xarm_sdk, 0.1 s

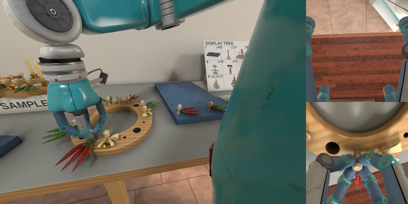R 360 -123 58, -1 2 -100, -93 36 1, 8, tips 0 -12 122, 12 0 123, 0 10 123, -9 0 123. L 304 347 339, 0 0 -100, 0 -100 0, 126, tips 0 73 123, 73 0 123, 0 -73 123, -73 0 123. Base. Head -53 29. Camera 132 -72 235, 53 -70 -48, -80 -61 0
right.set_servo_cartesian([360.0, -122.7, 58.1, 179.3, 0.9, -111.2])
right.set_gripper_position(55)
right.move_thumb(0.0, -11.8, 122.1)
right.move_index(11.8, 0.0, 122.6)
right.move_middle(0.0, 9.8, 122.6)
right.move_ring(-9.1, 0.0, 122.9)
left.set_servo_cartesian([303.7, 346.6, 338.5, 180.0, 0.1, 0.0])
left.set_gripper_position(850)
left.move_thumb(0.0, 72.7, 123.1)
left.move_index(72.8, 0.0, 123.1)
left.move_middle(0.0, -72.8, 123.1)
left.move_ring(-72.8, 0.0, 123.1)
base.move(0.0, 0.0, 0.0)
head.move(-52.7, 28.6)

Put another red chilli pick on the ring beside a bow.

right.set_servo_cartesian([360.1, -122.7, 58.3, 179.3, 0.9, -111.2])
right.set_gripper_position(0)
right.move_thumb(0.0, -10.8, 122.1)
right.move_index(10.8, 0.0, 122.6)
right.move_middle(0.0, 8.8, 122.6)
right.move_ring(-8.1, 0.0, 123.0)
